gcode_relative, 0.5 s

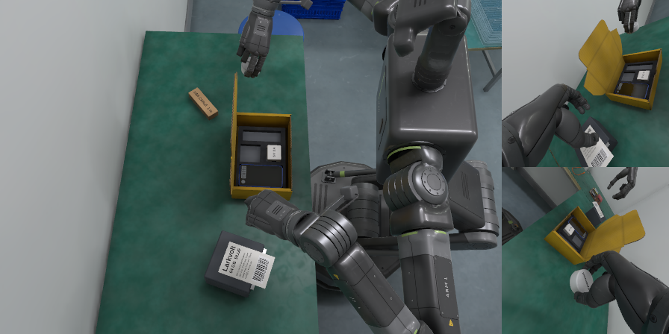R 443 -155 922, 25 1 -97, -6 100 0, 46, tips 16 21 126, 22 83 126, 3 82 127, -9 40 66, -21 39 60. L 351 302 988, 11 -8 -99, -82 55 -14, 46, tips 15 -6 124, 21 -67 125, 4 -66 125, -10 -40 66, -22 -39 60. Base. Camera 368 593 1818, 4 -43 -90, -99 -14 3

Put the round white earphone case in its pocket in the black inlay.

T1 G91 G1 X-42.3 Y90.3 Z-10.5 A0.2 B-0.3 C4.4 S31.6
T2 G91 G1 X-0.1 Y0.2 Z0.0 A0.0 B0.0 C0.0 S45.9
